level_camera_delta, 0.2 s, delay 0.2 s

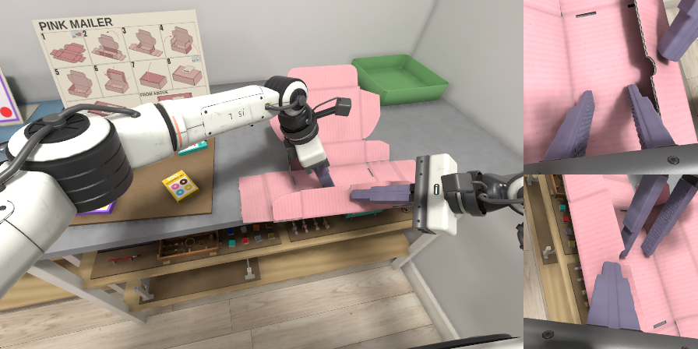R 214 417 306, -58 67 47, 24 -41 88, 0. L 159 440 376, 46 88 5, 10 0 -99, 43. Base. Head -9 49. Camera 1259, 0 75 66, 100 0 0

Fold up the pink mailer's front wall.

R501507506501501499500 L499510497499501501501 B500500500
